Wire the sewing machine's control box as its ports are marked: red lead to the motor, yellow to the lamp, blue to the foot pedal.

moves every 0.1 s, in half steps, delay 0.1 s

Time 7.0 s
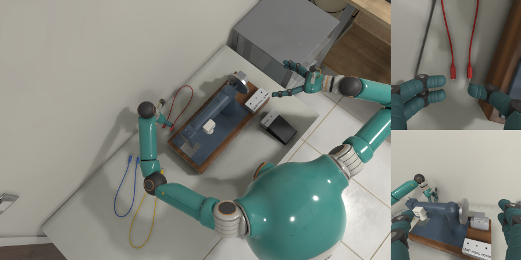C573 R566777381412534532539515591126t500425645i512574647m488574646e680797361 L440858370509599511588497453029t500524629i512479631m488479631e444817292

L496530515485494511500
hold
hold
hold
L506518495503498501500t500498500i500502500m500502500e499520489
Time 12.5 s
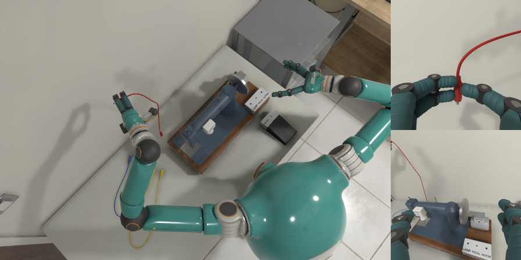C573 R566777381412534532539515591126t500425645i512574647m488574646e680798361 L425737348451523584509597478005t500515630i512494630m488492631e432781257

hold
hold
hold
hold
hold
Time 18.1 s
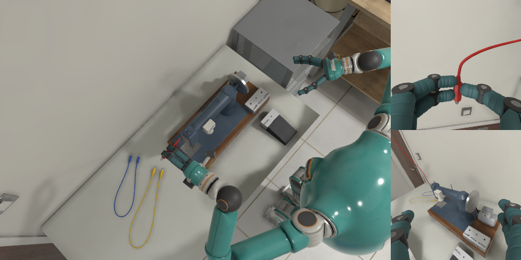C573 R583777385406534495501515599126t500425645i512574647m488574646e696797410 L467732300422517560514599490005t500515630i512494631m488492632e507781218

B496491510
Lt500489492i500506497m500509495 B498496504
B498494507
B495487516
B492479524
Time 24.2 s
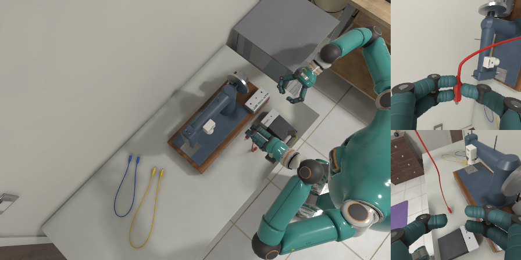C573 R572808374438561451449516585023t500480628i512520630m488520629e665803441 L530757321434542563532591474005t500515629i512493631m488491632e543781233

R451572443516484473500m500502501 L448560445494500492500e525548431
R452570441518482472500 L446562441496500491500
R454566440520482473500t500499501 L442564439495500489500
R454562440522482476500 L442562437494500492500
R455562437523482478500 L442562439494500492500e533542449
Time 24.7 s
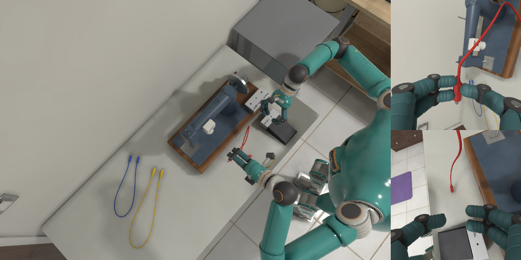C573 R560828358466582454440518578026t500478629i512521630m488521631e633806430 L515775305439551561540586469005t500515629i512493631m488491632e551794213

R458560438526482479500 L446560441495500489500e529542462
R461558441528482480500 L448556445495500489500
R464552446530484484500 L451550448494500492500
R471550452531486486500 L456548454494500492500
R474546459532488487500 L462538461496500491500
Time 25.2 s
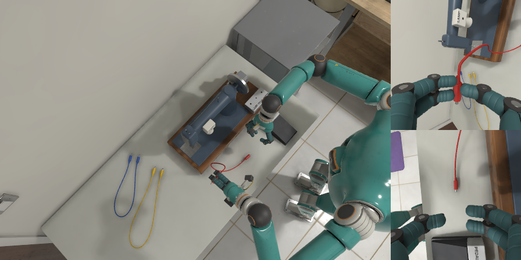C573 R549845342490596474430512570027t500477630i512521630m488521631e608804408 L501791289444559558547580464005t500515629i512493631m488491632e559804203

R478548466532494489500 L469530468495500489500
R483548473532498492500 L478524477494500492500
R492530484521500497500 L490512489
L498504496499498498500
hold
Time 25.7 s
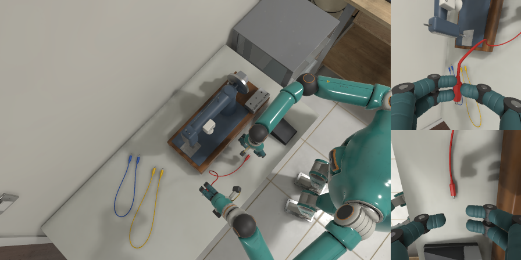C573 R544857334500600500426500568027t500477630i512521630m488521631e597802387 L494799281449565556553575461005t500515629i512493631m488491632e560805201

L501498502500500500500
hold
hold
hold
hold
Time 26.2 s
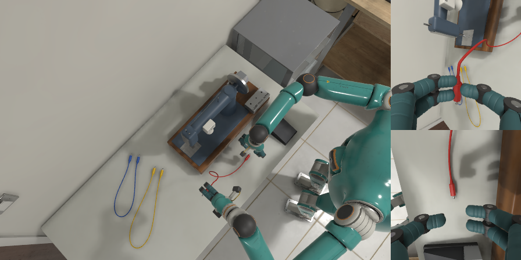C573 R545857334500600501427499568027t500477630i512521630m488521631e597802387 L494798281449565556553575461005t500515629i512493631m488491632e560805201

hold
hold
hold
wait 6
R492524488499498498500
R485546478499496498500
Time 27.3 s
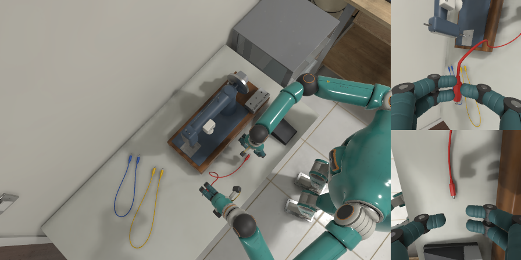C573 R545857334500600500427499568027t500477630i512521630m488521631e597802387 L494798281449565556553575461005t500515629i512493631m488491632e560805201

R485556474500494500500
R487556477498492501500
R491558485498492501500 L500500500
R493556490498494501500
R497546493
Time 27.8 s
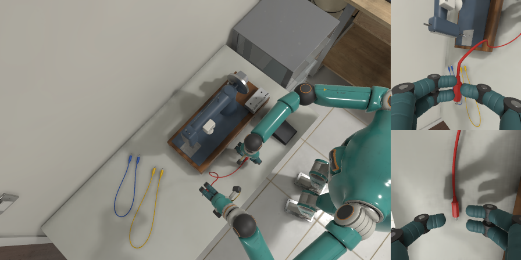C573 R541871329500600499423501563027t500477630i512521630m488521631e596809379 L494798281449565556553575461005t500515629i512493631m488491632e560805201

R499534498
R500518500
hold
Rt500505500i500496501m500496501
hold
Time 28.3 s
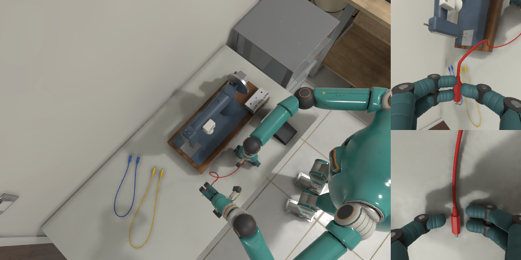C573 R541878328500600499422501562026t500478629i512521630m488521630e597813377 L494798281449565556553575461005t500515629i512493631m488491632e560805201

Ri500496501m500496501
Rt500503501i500496501m500496501
Ri500496501m500496501
Rt500503500i500495500m500496500
Rt500503500i500495500m500496500
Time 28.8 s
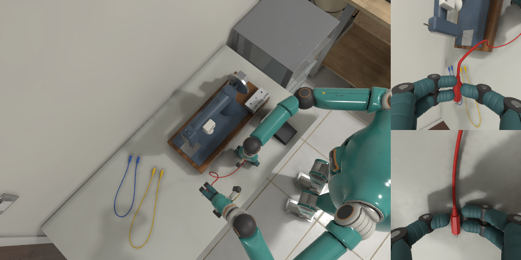C573 R541878328500600499422501562015t500483629i512515630m488515630e597813377 L494799281449565556553575461005t500515629i512493631m488491632e560805201

Rt500503500i500495500m500496500
Rt500503501i500496501m500496501
Rt500499501i500501501m500501501
Rt500502498i500499499m500499499
Rt500505496i500496497m500496497
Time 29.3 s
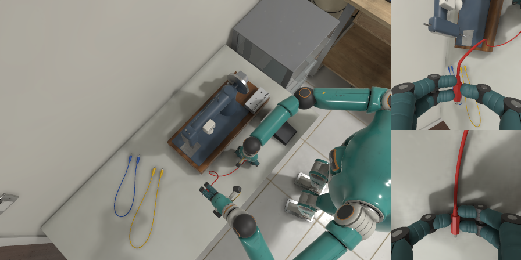C573 R541878328500600499422501562008t500486630i512510631m488512630e597813377 L494798281449565556553575461005t500515629i512493631m488491632e560805201

Rt500508495i500494497m500494497
Lt500490493
R503496501i500494498m500494498 L500514500495498494500
R503486501e497484504 L500540500486496484500e488494512
R501468502503500501500e495474509 L500562500478494477500e484494518
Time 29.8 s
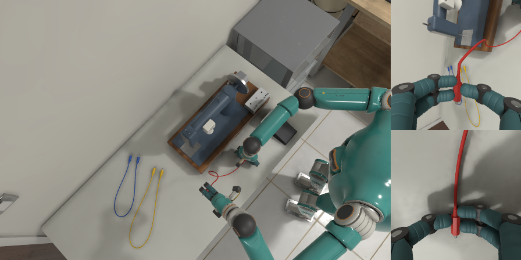C573 R541878328500600499422501562006t500487628i512509629m488511629e597813377 L494800281450567555555573460005t500515629i512493631m488492632e560805201

R502450504504498505500t500508496i500494497m500493497 L499570498477494475500e482492522
R510436511506498508500 L500576496477492473500e482500524
R518426525508498512500 L504576494477492475500e483506526
R529430537511496515500 L504584494476492476500
R536440549511496515500 L504584494476492476500
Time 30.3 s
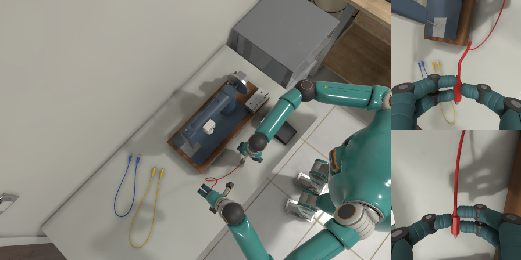C573 R543864331494600503421493561006t500487628i512509630m488511630e597804384 L494820280465587536573549452005t500515629i512493631m488492632e555804207

R542446557512496516500 L504586494477492473500
R547454562514498516500 L501588493477492473500
R549458563513498514500 L502592495477494475500
R547460562511496515500 L504594494476494476500e482516537
R542464556511496515500 L503594492478494477500e486518535
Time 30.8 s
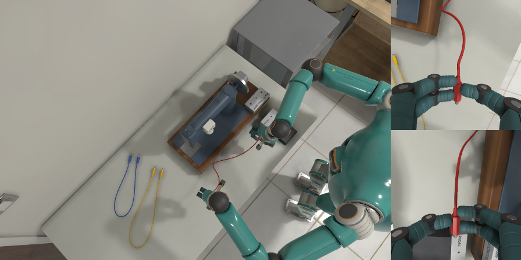C573 R554849347478596515422474556006t500487628i512509630m488511630e604796403 L496844277487598513585518450005t500515629i512493631m488492632e551809216

R536464547514496516500 L502596495483494483500e492528530
R522472534510498513500 L502592495490496489500
R509490514 L502582495
R502498504 L501568497
L500550500i500507495
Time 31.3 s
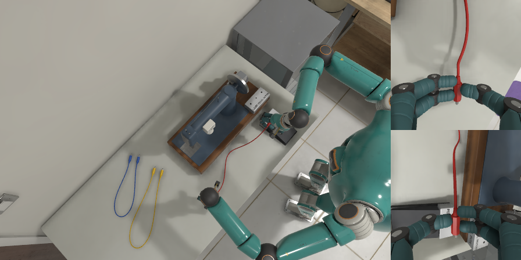C573 R562841358466591522424460552006t500487628i512509630m488511630e612791413 L497870275501600500588499453005t500515629i512493631m488491632e549817223

R500500500502500499500 L500532500
hold
L502508499
L502508499
hold
hold
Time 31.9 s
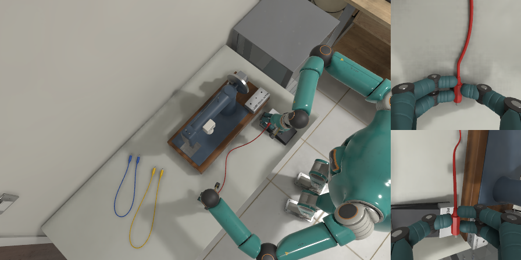C573 R562841358466592522424460551006t500487628i512509630m488511630e611791413 L496876275500600500588500452005t500515629i512494630m488492631e550819223

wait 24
Li500506497m500508497
hold
hold
hold
hold
hold
hold
hold
Lt500491494i500505497m500507497
Lt500496498i500502499m500503499
Lt500501500i500499500m500499500
Lt500502500i500498500m500498500
Lt500503500i500496500m500497500
Lt500504500i500495500m500496500
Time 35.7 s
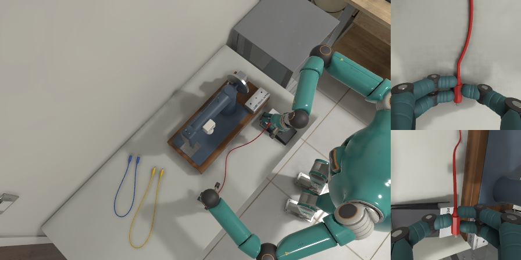C573 R562841358466592522424460551006t500487628i512509630m488511630e611791413 L497877275500600500588500452007t500516628i512493630m488491631e550819223

Lt500507501i500489500m500490500
Lt500505501i500491501m500489501
Lt500500501m500490501
Li500498500
Lt500497500
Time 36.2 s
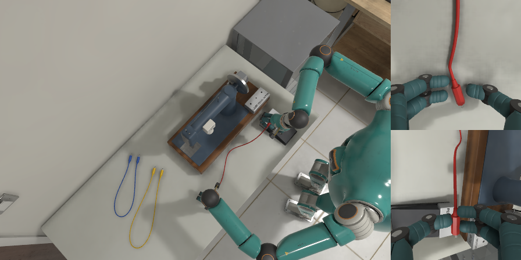C573 R562841358466591522424460551006t500487628i512509630m488511630e611791413 L497877275500600500588500452024t500522629i512483631m488481630e550820223

L500504500t500498500
L500506500t500496500i500502500m500499500
L500506500t500495500i500505500m500504500
hold
Li500505501m500504501
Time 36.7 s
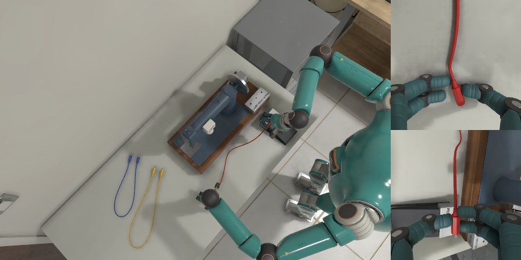C573 R562841358466591522424460551006t500487628i512509630m488511630e611791413 L497877275500600501588500452016t500516629i512485630m488480630e550820223

Lt500498501i500504501m500504501
Li500505501m500504501
Lt500497500i500505500m500505500
Lt500502500i500499500m500505500
Lm500505500
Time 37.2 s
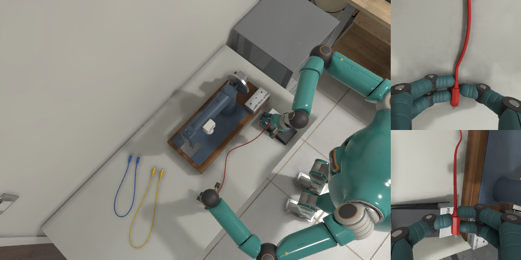C573 R562841358466592522424460551006t500487628i512509630m488511630e611791413 L497877275500600501588500452008t500514630i512490631m488486630e550820223

Lt500498499i500503499m500501499
Lt500494497i500506498m500503498
Lt500490495i500509496m500505497
hold
L500496500
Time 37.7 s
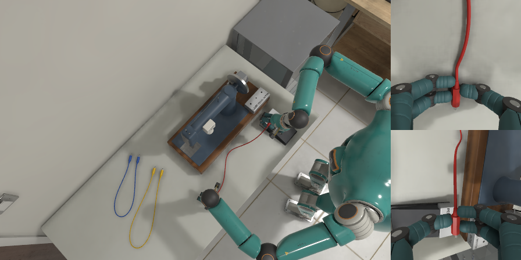C573 R562841358466592522424460551006t500487628i512509630m488511630e611791413 L497877275500600501588500452006t500513628i512491630m488488629e550820223

L500484500
L500482500
hold
hold
hold
R502480504497494499500 L503476516506496495500
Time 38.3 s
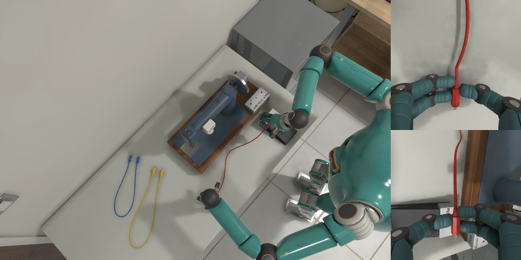C573 R562841358466591522424460551006t500487628i512509630m488511630e611791413 L497875275500600500588500452006t500513628i512491630m488488630e550819223

R505462506494488496500 L508454536515494491500
R506462508493484494500 L512450550524498491500
R505472511495480494500e521480521 L518458558532502494500
R504474514495478494500 L523460564538504496500
R505478515497478495500 L528460569538502496500
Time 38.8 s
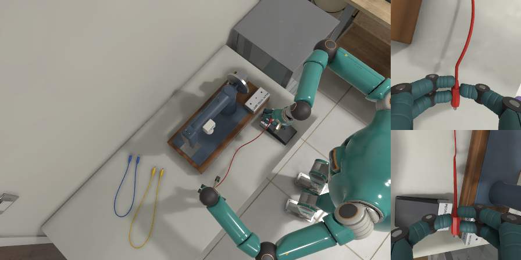C573 R563834359468593514417465543006t500487628i512509630m488511630e615787417 L499865286506598518589503454006t500513628i512491630m488488630e549817224

R503478516496478497500 L534458572538502496500e510524502
R504478518496480497500 L539460574537502494500
R505478520496480497500 L545460576537500494500
R503480521496478497500 L549462576537500494500
R501478522497478499500 L554460576537500494500
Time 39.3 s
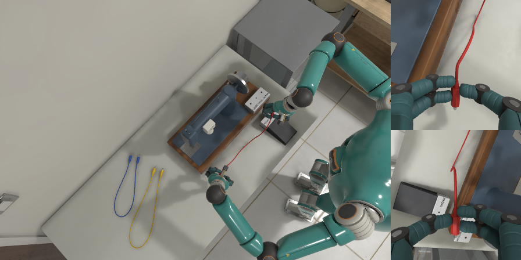C573 R564827364469595505409469527006t500487628i512509630m488511630e622784423 L509853307510585551588516456006t500513628i512491630m488488630e551823224

R501480522498478501500 L556462573536498492500
R502480523498478501500 L559462574536498492500
R500480524498478501500 L561464573535498490500
R500482524499478503500 L563466574535498490500
R501484526499478503500 L565468573532496489500e523554529
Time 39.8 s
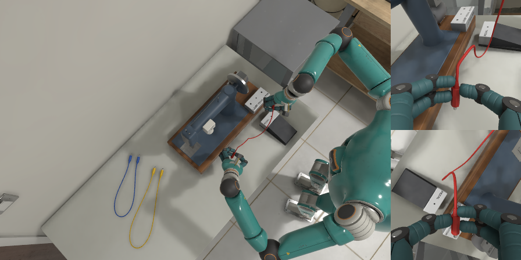C573 R564822370469595496405469507006t500487628i512509630m488511630e629783428 L525842329514563577590524464006t500513628i512491630m488488630e555834227

R502484528499476503500 L565468573532496487500
R502484528500476504500 L565470573532496487500
R503484530499476507500 L566472575531494486500
R506486531498474505500 L564476576528492485500
R506488532501474506500 L562478581526492485500
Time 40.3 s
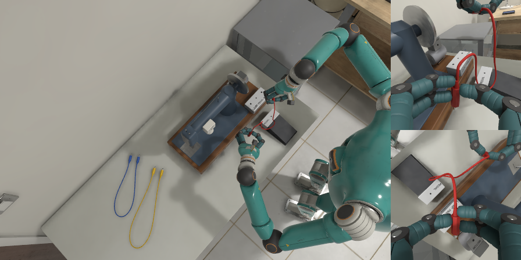C573 R565817377467594488407465486006t500487628i512509630m488511630e637783432 L543833350516535592594522476006t500513628i512491630m488488630e562847237

R507490534501474506500 L558482586525490484500e541550569
R509492538502472508500 L551486591525488482500e548550579
R512494539500470509500 L544492594521486484500e553544584
R514496540500468509500 L535500598517482485500e560538589
R515498542501466511500 L525506601515480484500e569532596
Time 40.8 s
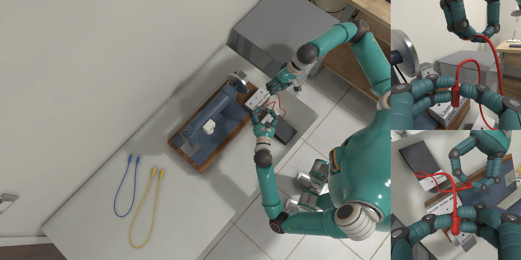C573 R567814387465591479417459462006t500487628i512509630m488511630e647785437 L557828375509510599599512490006t500513628i512491630m488488630e573860256

R515500542501466511500 L513516598510476484500
R512502541500466509500 L502526594507472488500
R504506538500470504500 L496538577506470493500
R497512532498476501500 L493544556503472496500
R497510517498486501500 L493530528500482500500
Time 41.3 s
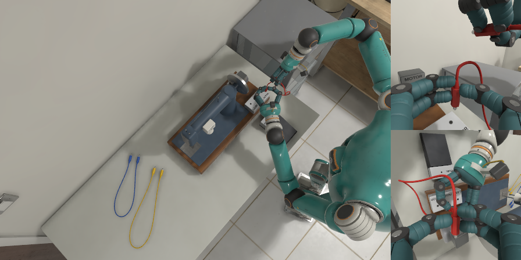C573 R570815398466588468436453439006t500487628i512509630m488511630e656788440 L560833401487500599599500513006t500513628i512491630m488488630e593866281

hold
L497502499
R500500500502500499500
hold
hold
